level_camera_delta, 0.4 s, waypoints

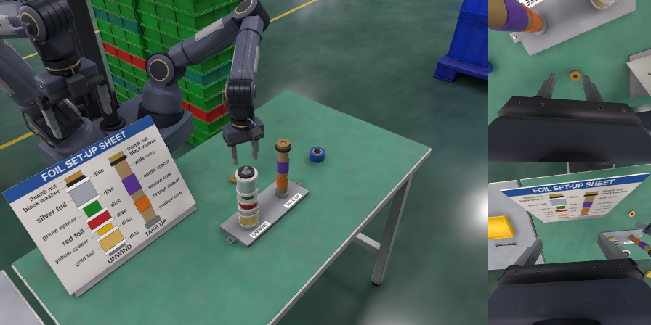R -370 485 749, 0 100 0, 68 0 73, 110. L -32 782 968, 1 100 0, -93 0 -36, 53. Base. Camera 1699, -3 64 77, 100 4 0

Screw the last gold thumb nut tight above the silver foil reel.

R500500500500500500500 L478535517500397500500 B500500500
